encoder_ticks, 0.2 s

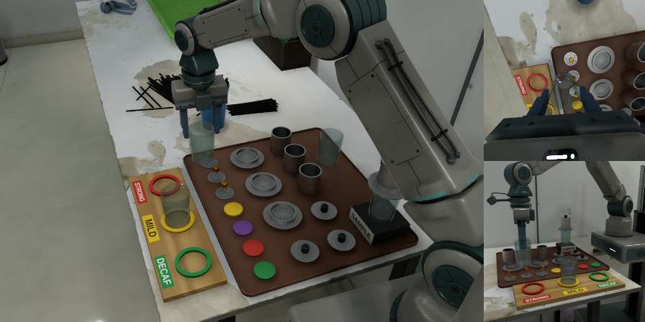R joints -25 43 1 76 -1 62 26, 612 261 146, 0 0 -100, -1 -100 0, 59. Torso joints 449. Camera -229 427 743, 74 -23 -63, -29 -96 2
1768,2533,2061,2910,2040,2750,2347,59,449

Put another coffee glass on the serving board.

1711,2569,2063,2863,2038,2760,2406,55,449
